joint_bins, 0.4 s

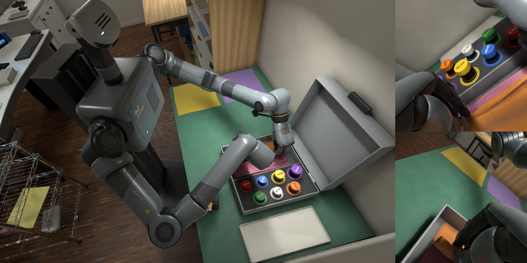R joints 43 42 -43 106 92 -83 -55, 480 -42 835, 0 -1 -100, -41 91 -1, 0, tips 17 47 120, 25 59 125, 6 56 123, -14 43 56. L joints 43 25 -34 87 59 -73 -21, 627 23 835, 0 0 -100, -42 91 0, 0, tips 18 -47 121, 25 -60 125, 6 -51 122, -14 -43 56. Torso joints 591. Base. Camera 476 -449 1599, -22 55 -80, 97 19 -13

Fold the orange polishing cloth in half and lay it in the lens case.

124 130 128 122 128 129 117 0 128 128 128 128 128 128 128 128 128 128 128 128 132 120 123 115 125 136 126 0 128 128 128 128 128 128 128 128 128 128 128 128 128 128 128 128
